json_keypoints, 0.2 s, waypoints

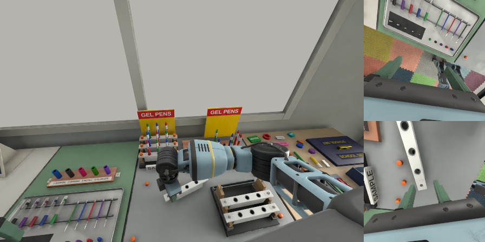R 409 -60 68, 0 -1 -100, -98 -19 0, 46. L 327 382 236, 1 0 -100, 0 -100 0, 110. Base. Head -16 36. Camera 119 -24 648, 78 -22 -59, -27 -96 0
{"right": {"points": [409.2, -58.5, 188.3, 441.6, -53.6, 68.2, 376.6, -66.2, 68.4]}, "left": {"points": [326.0, 381.8, 356.4, 326.7, 317.3, 236.2, 326.7, 447.3, 236.7]}, "base": [0.0, 0.0, 0.000], "head": [-0.278, 0.630]}

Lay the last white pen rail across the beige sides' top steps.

{"right": {"points": [419.7, -83.5, 182.3, 452.5, -77.6, 62.3, 387.4, -90.2, 62.2]}, "left": {"points": [326.1, 381.5, 356.5, 326.8, 317.1, 236.2, 326.8, 447.1, 236.9]}, "head": [-0.279, 0.631]}
